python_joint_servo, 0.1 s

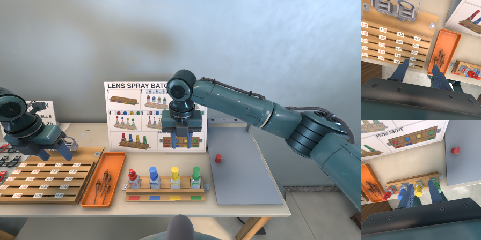R joints 75 12 -74 87 75 -101 71, 459 -3 970, -1 1 -100, 1 -100 -1, 36. L joints 32 67 -26 112 71 -100 -149, 415 378 963, 11 1 -99, 2 -100 0, 60. Torso joints 425. Base. Head 0 40. Camera 114 0 1362, 76 0 -64, 0 -100 0
right.servo_j([1.306, 0.217, -1.294, 1.521, 1.310, -1.767, 1.231])
right.gripper.move(0.036)
left.servo_j([0.556, 1.166, -0.447, 1.953, 1.240, -1.739, -2.593])
left.gripper.move(0.060)
torso.move(0.425)
base.move(0.000, 0.000, 0.000)
head.move(0.001, 0.700)

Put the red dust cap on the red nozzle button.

right.servo_j([1.301, 0.355, -1.272, 1.544, 1.322, -1.763, 1.116])
left.servo_j([0.556, 1.166, -0.448, 1.952, 1.238, -1.739, -2.592])
head.move(-0.001, 0.700)
